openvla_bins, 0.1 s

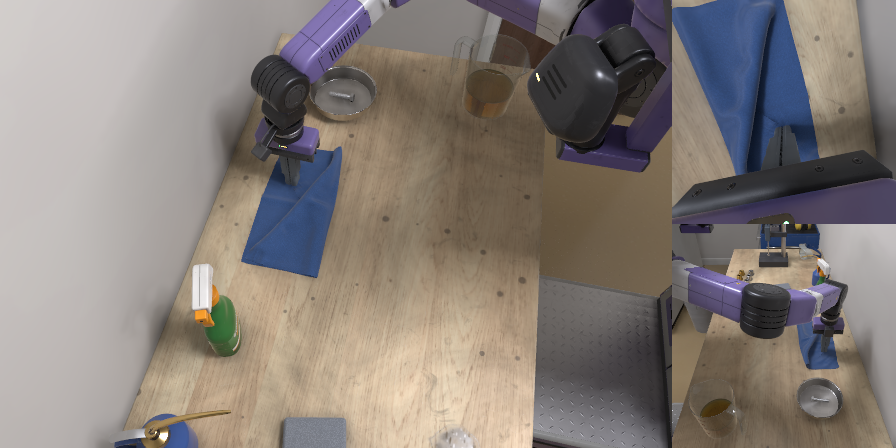R -89 -95 1148, 1 51 86, -96 -23 15, 1. Camera 950, -1 -52 -86

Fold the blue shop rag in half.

128 127 126 128 128 128 0
